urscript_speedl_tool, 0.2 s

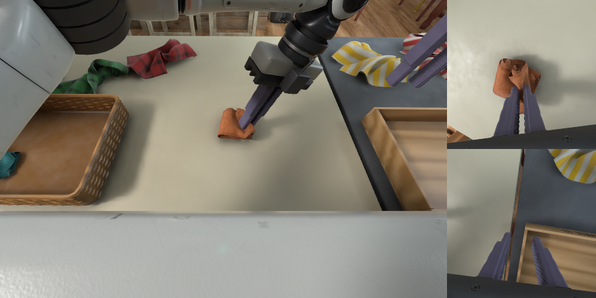R 355 229 290, -7 100 0, 100 7 -1, 39. L 56 329 263, -36 93 -10, 87 37 32, 8. Base. Head 0 60. Camera 1145, 0 87 50, 100 0 0

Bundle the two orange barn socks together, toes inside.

speedl(in_tool([0.000, 0.000, 0.000, 0.00, 0.00, 0.00]), a=5) # right
rq_move(178) # right
speedl(in_tool([-0.002, 0.009, 0.006, 0.04, 0.02, 0.00]), a=5) # left
rq_move(159) # left
set_base([0.000, 0.000, 0.00])
set_head([0.00, 0.00])
